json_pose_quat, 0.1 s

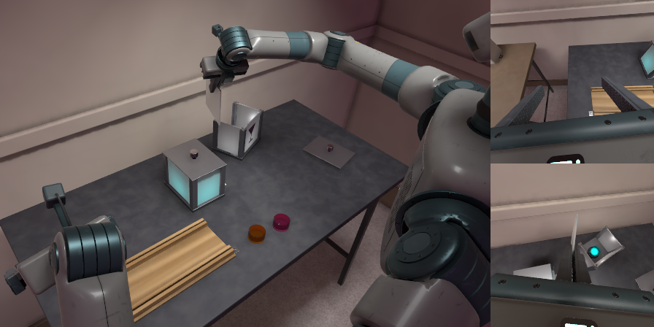R 733 -339 318, 44 -40 -80, -67 -75 0, 3. L 646 374 345, 69 -24 -69, -29 -96 4, 128. Camera 204 622 908, 30 -72 -63, -90 -44 8
{"right": {"position": [0.733, -0.339, 0.318], "rotation": [0.114, 0.887, -0.338, 0.294], "gripper": 0.003}, "left": {"position": [0.646, 0.374, 0.345], "rotation": [0.076, 0.909, -0.129, 0.389], "gripper": 0.128}}

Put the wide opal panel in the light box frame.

{"right": {"position": [0.742, -0.378, 0.316], "rotation": [0.147, 0.844, -0.432, 0.282], "gripper": 0.000}, "left": {"position": [0.646, 0.375, 0.345], "rotation": [0.076, 0.909, -0.129, 0.388]}}
